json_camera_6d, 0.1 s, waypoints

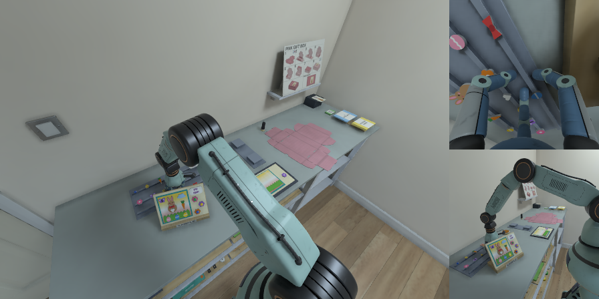R -236 212 865, 1 73 69, -44 62 -65, 32, tips 0 -23 147, 22 12 147, -21 12 147. Base. Camera 769, 0 -73 -68
{"arm": {"position": [-0.236, 0.212, 0.865], "rotation": [0.900, 0.293, -0.322, -0.435, 0.619, -0.653], "gripper": 0.032, "thumb": [0.000, -0.023, 0.147], "index": [0.022, 0.012, 0.147], "middle": [-0.021, 0.012, 0.147]}, "base": [0.000, 0.000, 0.000]}

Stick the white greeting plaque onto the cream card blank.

{"arm": {"position": [-0.236, 0.206, 0.859], "rotation": [0.900, 0.293, -0.322, -0.435, 0.619, -0.654], "gripper": 0.033, "thumb": [0.000, -0.024, 0.147], "index": [0.021, 0.012, 0.147], "middle": [-0.021, 0.012, 0.147]}, "base": [0.000, 0.000, 0.000]}
